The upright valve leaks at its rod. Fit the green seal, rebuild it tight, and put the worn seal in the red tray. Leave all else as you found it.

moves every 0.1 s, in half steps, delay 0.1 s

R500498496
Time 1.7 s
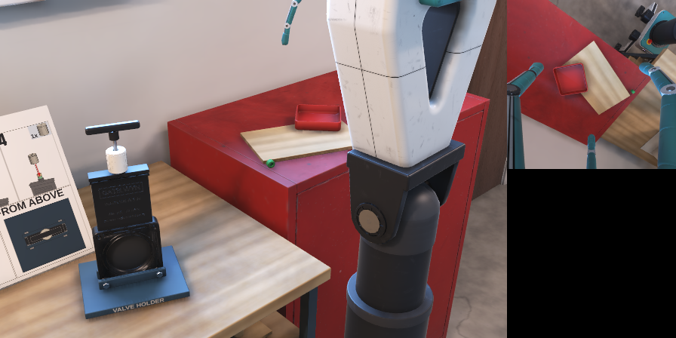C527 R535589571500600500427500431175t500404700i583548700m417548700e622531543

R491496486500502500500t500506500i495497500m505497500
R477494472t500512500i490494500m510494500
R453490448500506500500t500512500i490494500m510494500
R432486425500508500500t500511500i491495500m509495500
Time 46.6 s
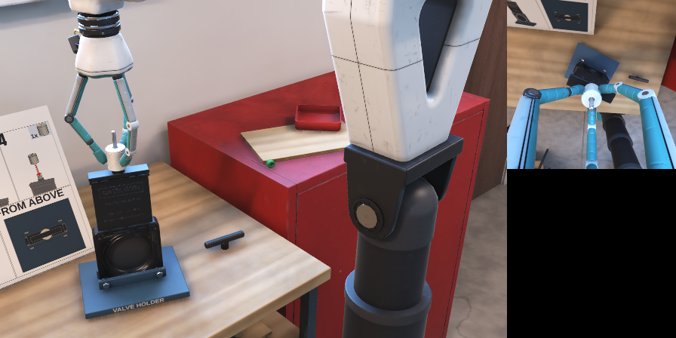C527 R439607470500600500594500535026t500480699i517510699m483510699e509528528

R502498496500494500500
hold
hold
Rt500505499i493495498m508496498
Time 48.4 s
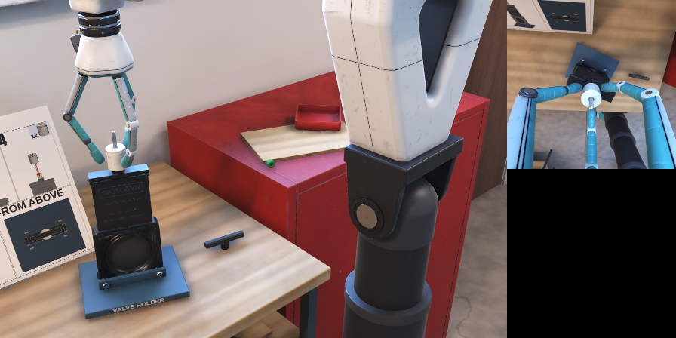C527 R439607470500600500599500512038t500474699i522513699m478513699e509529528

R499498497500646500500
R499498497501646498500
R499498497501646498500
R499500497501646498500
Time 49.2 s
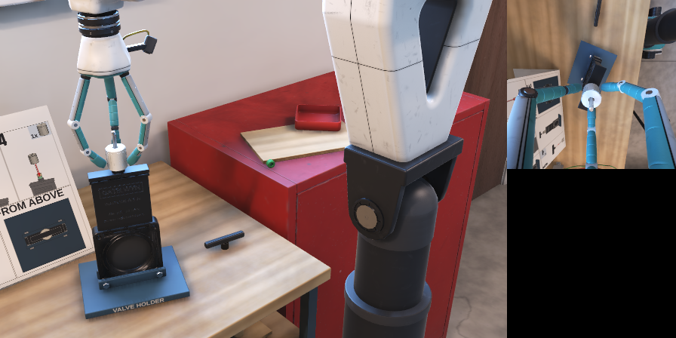C527 R439607470500600500497500400039t500474699i523513699m478513699e510533528

R499498497500646500500
R499498497500646500500
R500498496501646498500
R500498496501646498500e501512498
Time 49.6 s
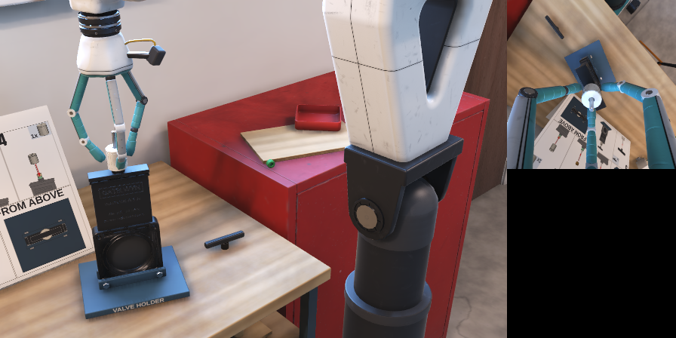C527 R439607470500600500433500426039t500474699i523513699m478513699e510534528

R499498497500646500500
R501498498500646500500
R501500498500646500500
R502500496500646500500e501516498
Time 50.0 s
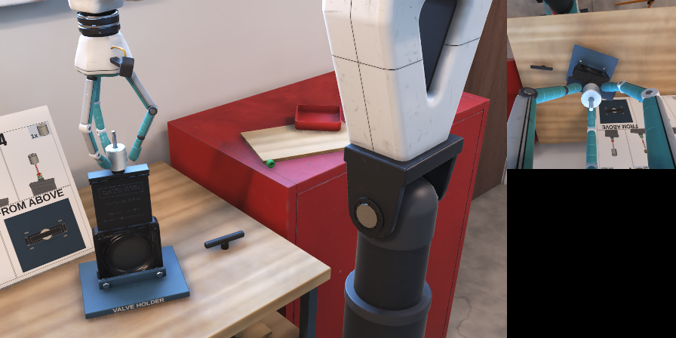C527 R439607470500600500400500509039t500474699i523513699m478513699e510537528

R499498497500646500500
R500498496500646500500
R500498496500646500500
R500498496500622500500
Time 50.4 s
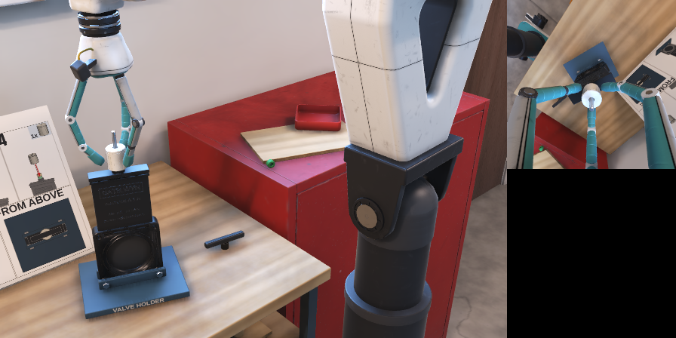C527 R439607470500600500438500579039t500474699i523513699m478513699e510540527

R499498497500578500500e499508497
hold
hold
hold
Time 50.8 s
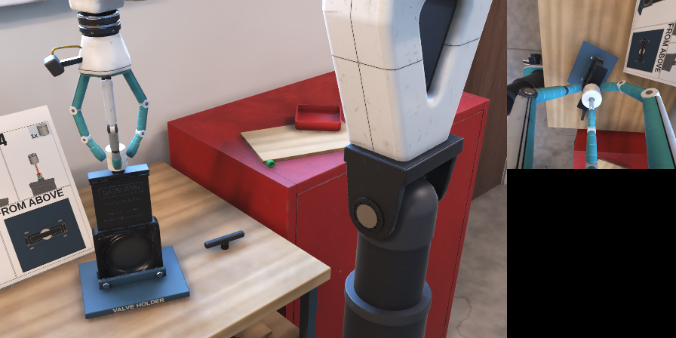C527 R439607470500600500477500597039t500474699i523513699m478513699e510541527

hold
Rt500502500i497499500m502499500
Rt500504500i496498500m504497500
Ri496498500
Rt500504500i496498500m504498500
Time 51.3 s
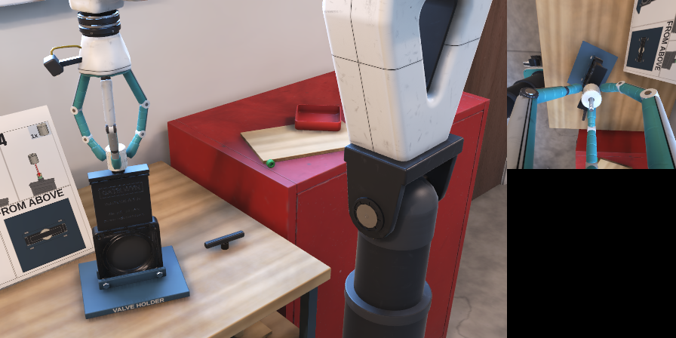C527 R439607470500600500478500598034t500476699i520512699m480512699e510541527

Rt500504500i496498500m504498500
Rt500504500i499500500m501500500
Rt500503499i495497498m506497498
Rt500507498i488493496m512493496
Rt500511496i483490494m517490494
Ri484491494
R502498496500494500500i485491494
R502498496500456500500
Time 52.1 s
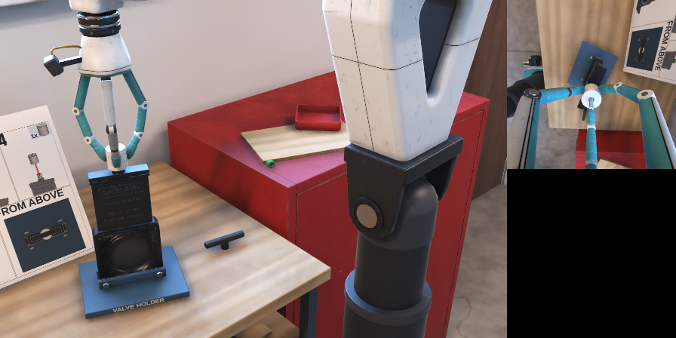C527 R439607470500600500478500598026t500480699i516510699m483509699e510541527

R502498496500412500500
R502498496502376501500
R502498496502360501500e498478504
R499498497500356500500
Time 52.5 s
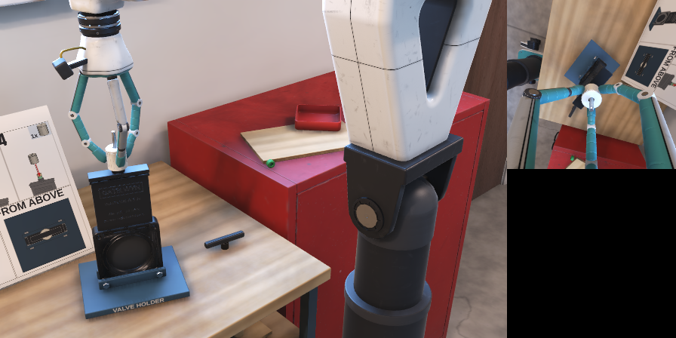C527 R439607470500600500436500577026t500481699i517510699m483510699e510539528

R499498497500354500500
R499498497500354500500
R501498498500354500500
R501498498500354500500e497482501
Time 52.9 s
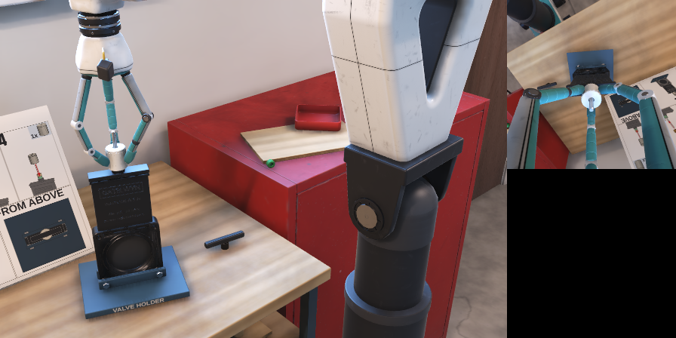C527 R439607470500600500400500506026t500480699i516510699m483509699e510536528

R499498497500354500500
R499498497500354500500i486490495m517492494
R499498497502354501500
R499498497502354501500
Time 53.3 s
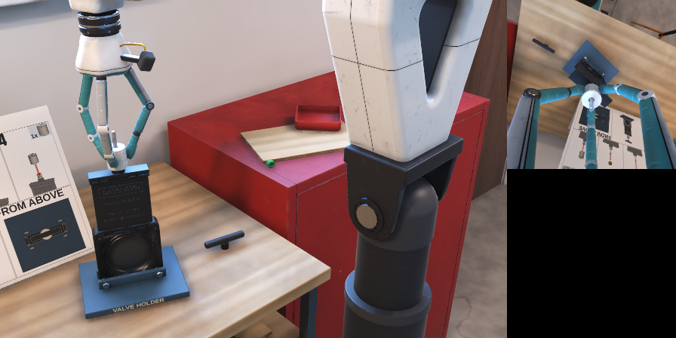C527 R439607470500600500427500432026t500480699i517510699m483510699e510534528

R500498496502352501500e501482503
R500498496500352500500
R502498496500354500500
R501498498500354500500
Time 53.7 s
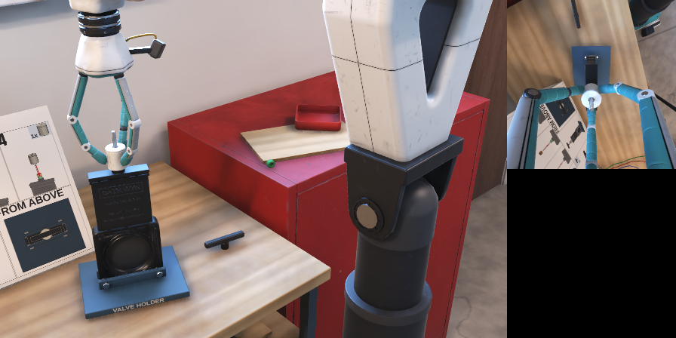C527 R439607470500600500490500401026t500480699i517509699m483510699e510532528

R501498498500354500500
R499498497502354501500
R500498496502354501500e496484498
R500498496502354501500
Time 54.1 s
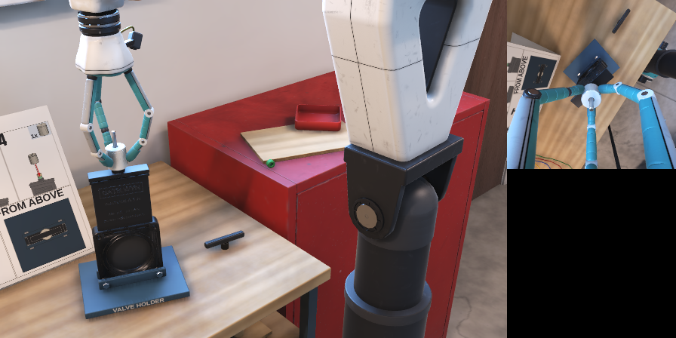C527 R439607470500600500566500424026t500480699i517509699m483510699e510531528

R500498496500354500500
R499498497500354500500
R501496498500360500500
R501490498500398500500i484492494m515491494
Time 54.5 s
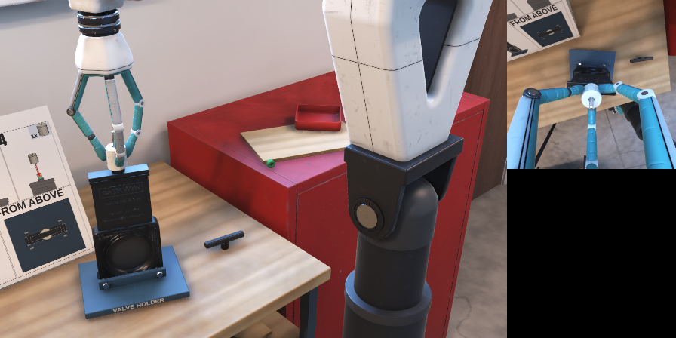C527 R439607470500600500600500506026t500480699i518509699m484510699e509528528

R501482498500442500500
hold
R500488496i483493494m514490494
hold
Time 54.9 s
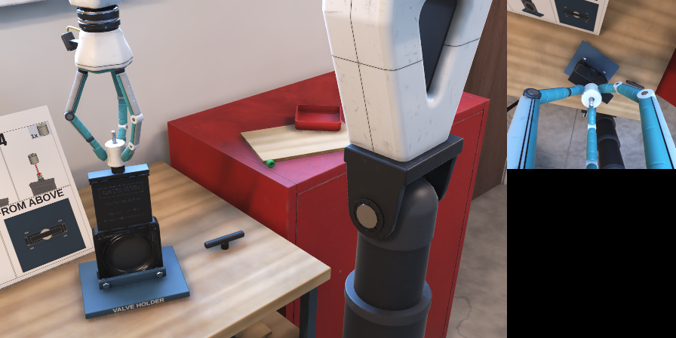C527 R439605470500600500592500540026t500480699i517509699m484510699e509527528

hold
hold
R499478497
R499458497
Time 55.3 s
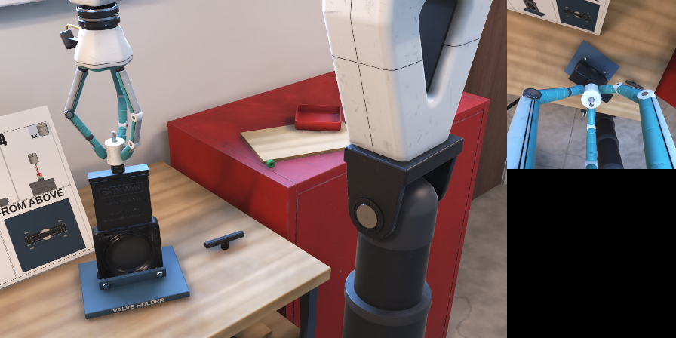C527 R439604470500600500592500540026t500480699i517510699m483509699e509527528

R499436497
R502426496i485492495
R499418497e504454502
R500420500e501450498
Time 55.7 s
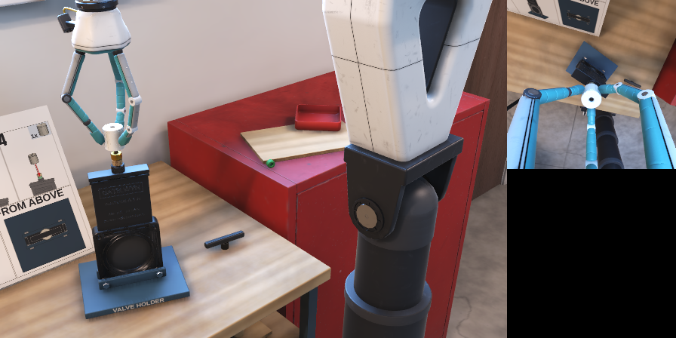C527 R439595470500600500592500540026t500480699i517510699m483509699e509521529

R498426512500506500500
R500440530501512498500
R499460552500520500500
R497482573500526500500
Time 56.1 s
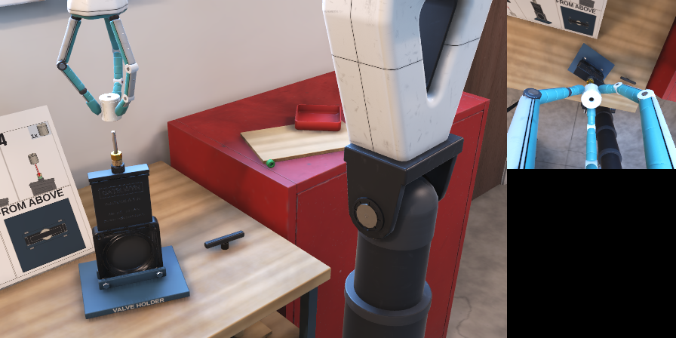C527 R439584472500600500593500538026t500480699i517510699m483509699e510516529

R496500600500536500500
R496514622501544498500
R495534636501554498500i485491495m516492495
R495556636503562499500
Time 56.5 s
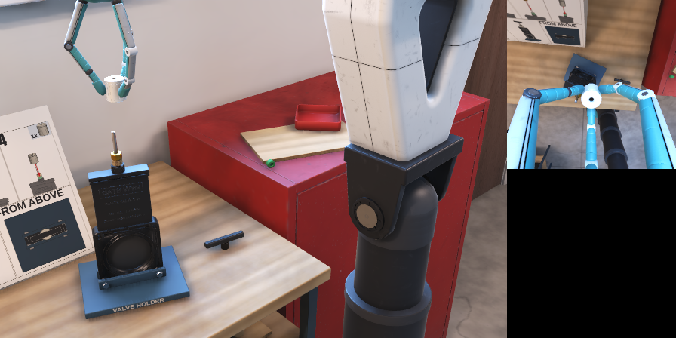C527 R438583486500600500598500521026t500480699i517510699m483509699e517516534

R496584622502566501500e541544533
R495610602502566501500
R497632573502564501500
R499646549502562501500i484492494m514490495e517576507
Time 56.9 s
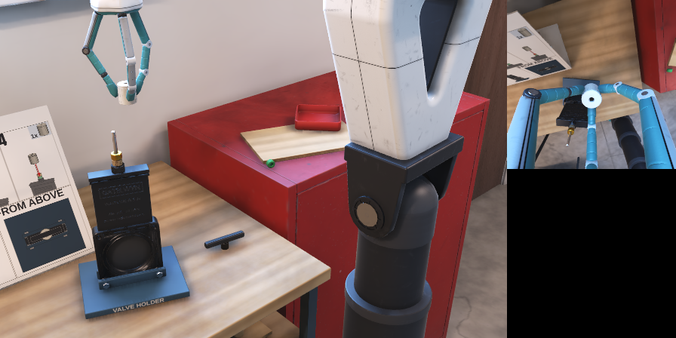C527 R438595508500600500599500485026t500480698i517509699m484510699e524522540

R499654531502558501500e505578498
R500656525502556501500
R500658521502556501500
R499658518502556501500
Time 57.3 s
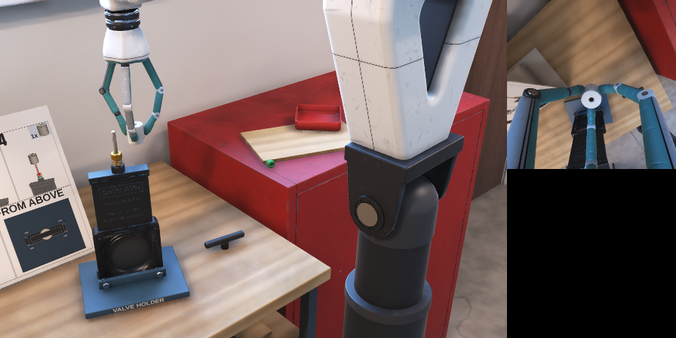C527 R438623516501600500586499450026t500480699i517509699m483509699e525538539

R499656518502554501500
R500652516502552501500
R501638514502548501500e495576470
R502622508502542501500e494566469
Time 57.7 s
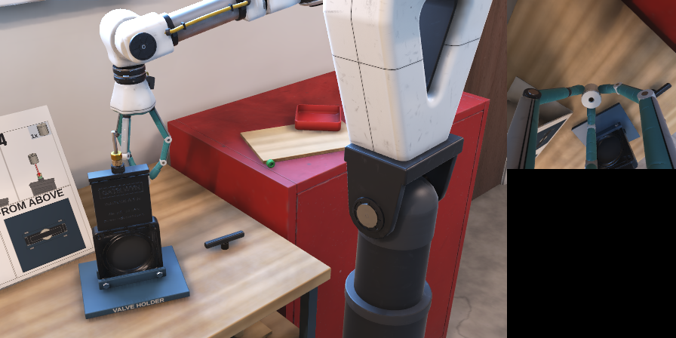C527 R437645519501600500570499428026t500480699i517509699m483509699e524549536

R500596504502532501500e496550473
R500570500501524503500
R501546498
R501532498
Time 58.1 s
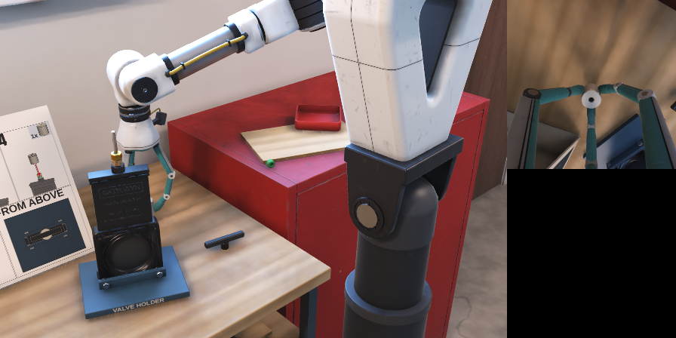C527 R437663520501600500554499416026t500480699i517509699m483509699e523559532

hold
R499508497
hold
hold
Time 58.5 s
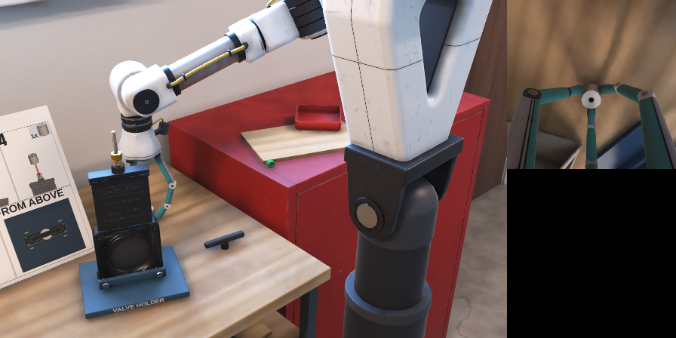C527 R437667520500600500551500414026t500480698i517510699m483509699e523561530

Rt500508498i488494496m512493496
Rt500503499i496498499m504498499
Rt500499500i501500500m499500500
Rt500499500i501500500m499500500
Rt500498500i501501500m498501500
Rt500498500i502501500m498501500
Rt500497500i502502500m498502500
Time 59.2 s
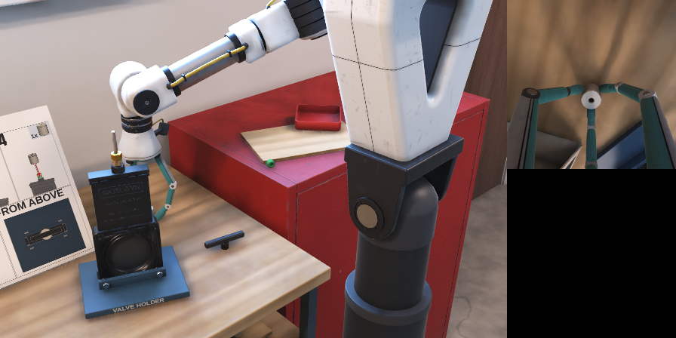C527 R437667520500600500551500414032t500477699i519511699m480511699e523561530

Ri503502500m497502500
hold
Rt500499501i502501500
R501494498t500499501
R501478498
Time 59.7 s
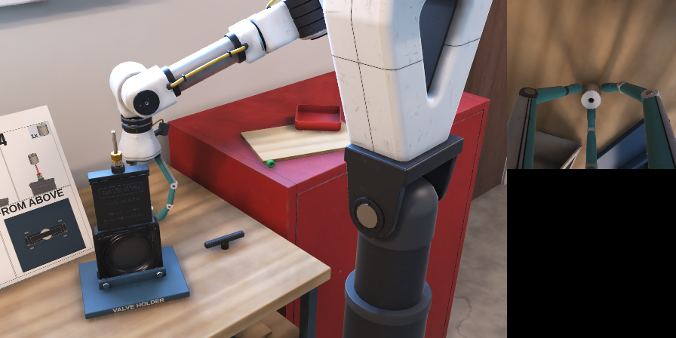C527 R437667520500600500551500414038t500475699i522513699m478513699e523561530

R501458498t500499500
R499428497500496500500
R500406496500494500500
R501382494500492500500
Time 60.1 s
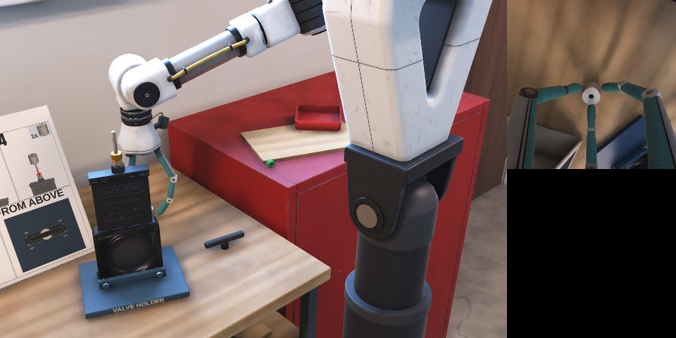C527 R438662520500600500552500414039t500474700i523513699m477513699e524559532

R501370489501492498500e505428530
R501360485501490498500
R501354478501490498500
R501350473498490499500
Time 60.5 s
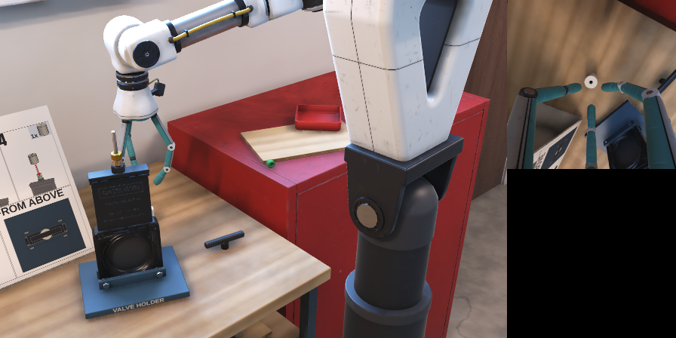C527 R438642519499600500556501417040t500473700i523513699m477513699e526548537

R502346471498490499500
R503344470498488499500
R502344467501488498500e494420506
R500348453501488498500e487418500
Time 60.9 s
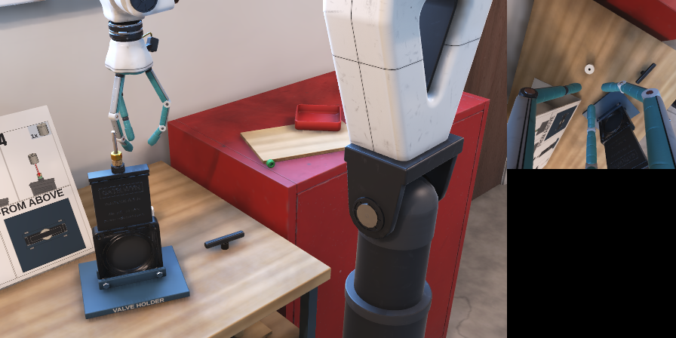C527 R438615515499600500561500421040t500473700i523513699m477513699e526533541

R502356433501486498500e480420491
R503376406499486497500
R503394384499486497500
R505426364499486497500
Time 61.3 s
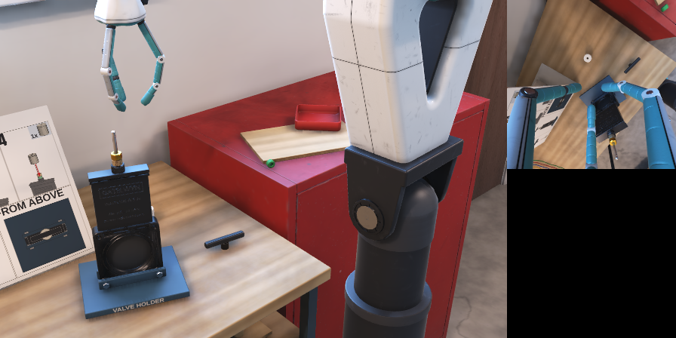C527 R438592504499600500567500426040t500473700i523513699m477513699e522521539

R504450352500488500500
R506474353500488500500
R507492365500490500500e448490454
R506514396500490500500
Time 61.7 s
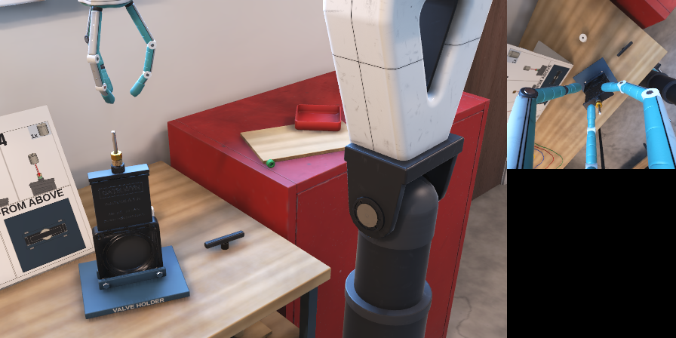C527 R438585484500600500571500430040t500473700i523513699m477513699e515519533

R504528429
R503526461498496499500
hold
hold
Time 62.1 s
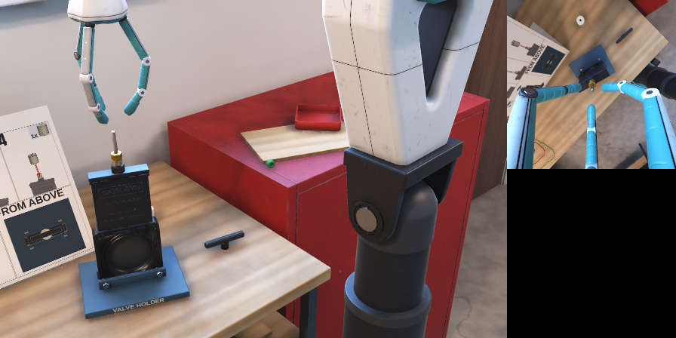C527 R439588470500600501574500433040t500473700i523513699m477513699e510519528

hold
hold
hold
R499514497t500505500i496498500m504498500
R501532498
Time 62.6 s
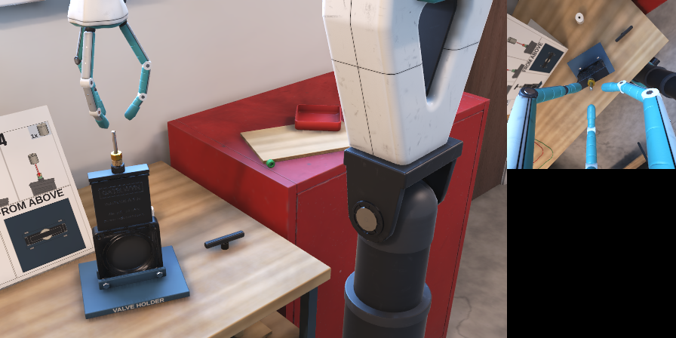C527 R439589470500600500575500433039t500474700i523513699m477513699e509520528

R501552498t500505500i496498500m504498500
R501562498t500503499i496497499m504498499
R502562496t500508498i491494497m510495497
R500556496t500500501i500500501m500500501
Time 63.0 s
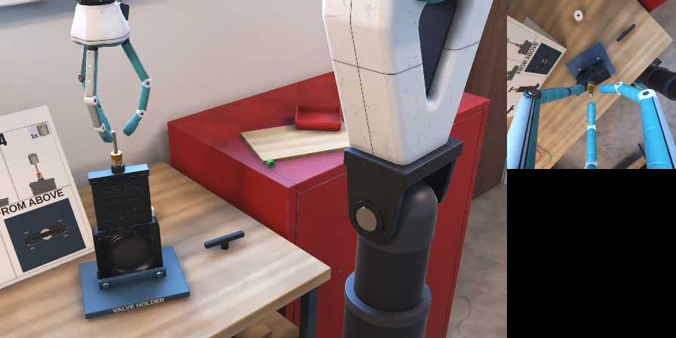C527 R439598470500600500575500433022t500482698i515508698m485509698e509525529

R500546496t500497501m497502501
R499536497t500496501i504503502
R500522496
hold
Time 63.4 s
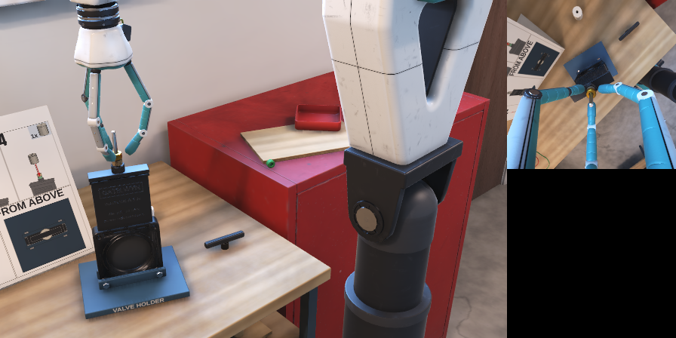C527 R439605470500600500575499433027t500480700i517510700m483510699e509529528

hold
hold
hold
Rt500505500i495497500m503498501
hold
